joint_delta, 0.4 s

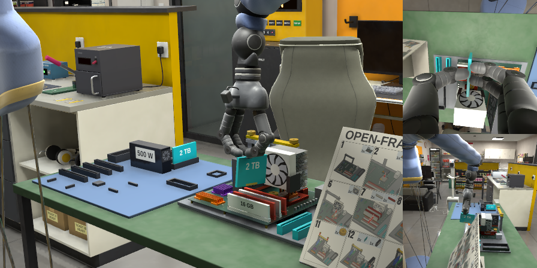R joints 97 89 -119 128 -79 -8 64, 383 -555 179, -15 1 -99, 44 90 -6, 0, tips 0 -13 159, 15 9 160, -15 9 160. Torso joints 925. Base. Camera -962 -948 577, 91 34 -24, 34 -94 -4

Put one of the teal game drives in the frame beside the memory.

R467535509415525492384500t500507496i500496497m500495497 B500500500
